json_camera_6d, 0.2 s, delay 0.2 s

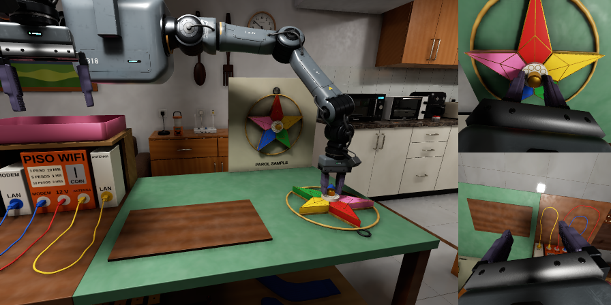R -317 -92 397, 6 97 25, -88 17 -45, 94. L 361 132 769, 0 96 27, -100 0 0, 40. Base. Camera 396, 0 -96 -27
{"right": {"position": [-0.317, -0.092, 0.397], "rotation": [0.475, 0.192, -0.859, -0.878, 0.171, -0.448], "gripper": 0.094}, "left": {"position": [0.361, 0.132, 0.769], "rotation": [0.004, 0.266, -0.964, -1.000, 0.002, -0.003], "gripper": 0.040}, "base": [0.000, 0.000, 0.000]}

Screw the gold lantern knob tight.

{"right": {"position": [-0.317, -0.092, 0.397], "rotation": [0.475, 0.192, -0.859, -0.878, 0.171, -0.448], "gripper": 0.094}, "left": {"position": [0.361, 0.131, 0.769], "rotation": [0.806, 0.157, -0.571, -0.593, 0.217, -0.776], "gripper": 0.040}, "base": [0.000, 0.000, 0.000]}
